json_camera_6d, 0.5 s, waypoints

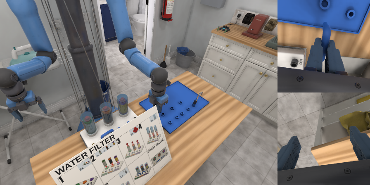R -513 105 710, -2 72 70, 88 -32 35, 94. L 101 95 796, 4 76 65, 62 49 -61, 12. Base. Camera 727, 2 -72 -70
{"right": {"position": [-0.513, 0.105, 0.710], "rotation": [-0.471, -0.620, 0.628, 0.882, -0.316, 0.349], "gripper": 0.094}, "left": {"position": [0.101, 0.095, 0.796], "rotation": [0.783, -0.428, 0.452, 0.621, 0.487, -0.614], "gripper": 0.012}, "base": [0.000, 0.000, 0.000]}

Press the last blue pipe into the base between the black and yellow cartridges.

{"right": {"position": [-0.514, 0.105, 0.710], "rotation": [-0.471, -0.620, 0.628, 0.882, -0.316, 0.349], "gripper": 0.094}, "left": {"position": [-0.036, 0.120, 0.753], "rotation": [0.784, -0.424, 0.454, 0.620, 0.489, -0.613], "gripper": 0.000}, "base": [0.000, 0.000, 0.000]}
